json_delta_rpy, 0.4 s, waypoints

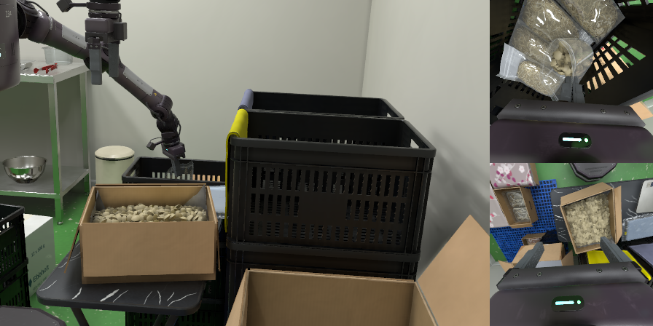R 496 -267 1183, 0 0 -100, 0 100 0, 110. L 500 595 685, 17 12 -98, -59 81 0, 1. Camera 867 -1447 1360, -5 96 -29, 100 6 4

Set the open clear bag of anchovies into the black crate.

{"right": {"position": {"x": -0.2, "y": -0.7, "z": -0.1}, "rotation": {"roll": 0.1, "pitch": -0.1, "yaw": 0.0}}, "left": {"position": {"x": 0.3, "y": -0.2, "z": -0.1}, "grip": 0.27}}
